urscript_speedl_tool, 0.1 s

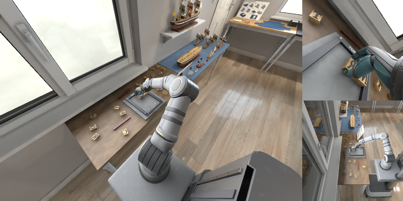R -91 662 606, -1 100 0, -75 -1 66, 35, tips 13 15 105, 18 63 106, 3 63 105. Base. Head -48 50. Camera 698, 0 76 65, 100 0 0

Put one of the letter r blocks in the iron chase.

speedl(in_tool([0.000, 0.000, 0.000, 0.00, 0.00, 0.00]), a=5)
rq_move(130)
set_thumb([0.000, -0.019, 0.001])
set_index([0.001, 0.024, 0.001])
set_middle([0.000, 0.020, 0.000])
set_base([0.000, 0.000, 0.00])
set_head([0.00, 0.00])
